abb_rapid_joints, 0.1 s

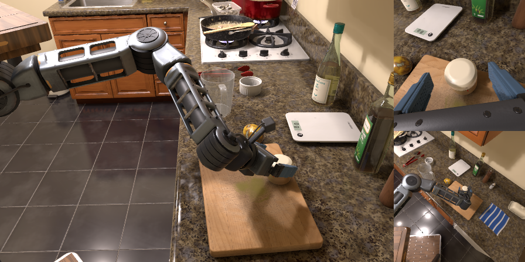R joints 26 99 107 90 135 91 -111, 731 -572 1005, 82 -14 -55, -18 -98 -1, 94. Torso joints 298. Camera 170 -873 1530, 57 59 -58, 71 -71 -3
MoveAbsJ [25.9,98.8,107.1,90.3,135.1,91.5,-110.5], vmax, fine, tool0;
g_MoveTo 94.0;
Set_torso [298.4];

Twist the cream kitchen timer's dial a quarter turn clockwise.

MoveAbsJ [25.6,97.8,107.9,88.2,136.4,89.3,-109.6], vmax, fine, tool0;
